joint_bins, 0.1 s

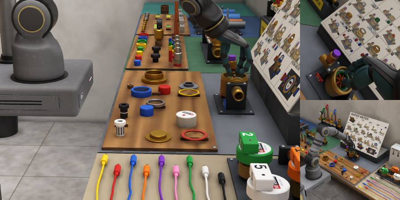R joints -3 26 -10 104 47 18 -55, 571 -3 917, 3 1 -100, 99 17 3, 13, tips 13 26 104, 20 50 105, 4 55 106. Torso joints 531. Base. Camera 389 -1261 1264, -3 95 -32, 100 3 0

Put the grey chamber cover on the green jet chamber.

128 127 128 129 128 128 128 46 128 128 128 128 128 128 128 128 128 128 128 128 128
